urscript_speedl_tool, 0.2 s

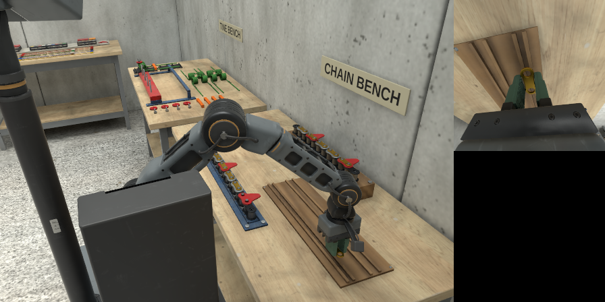R 269 697 726, 1 100 0, -95 1 -32, 21. Base. Camera 770, -2 47 88, 100 4 0

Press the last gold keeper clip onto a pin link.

speedl(in_tool([-0.185, 0.078, -0.066, -0.01, 0.00, 0.00]), a=5)
rq_move(229)
set_base([0.000, 0.000, 0.00])
